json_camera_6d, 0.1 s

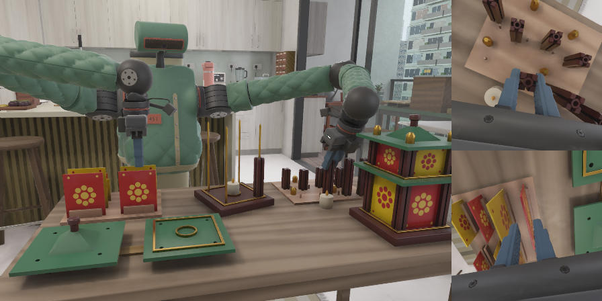R -221 27 821, -1 98 22, 21 21 -95, 20. L 308 41 950, -19 78 60, 91 -9 41, 21. Camera 1115, 1 -98 -22
{"right": {"position": [-0.221, 0.027, 0.821], "rotation": [0.977, -0.040, 0.209, 0.213, 0.214, -0.953], "gripper": 0.020}, "left": {"position": [0.308, 0.041, 0.950], "rotation": [-0.371, -0.620, 0.691, 0.909, -0.089, 0.408], "gripper": 0.021}}

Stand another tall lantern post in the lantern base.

{"right": {"position": [-0.222, 0.027, 0.821], "rotation": [0.977, -0.040, 0.209, 0.213, 0.214, -0.953], "gripper": 0.020}, "left": {"position": [0.308, 0.036, 0.949], "rotation": [-0.371, -0.619, 0.692, 0.909, -0.090, 0.407], "gripper": 0.000}}
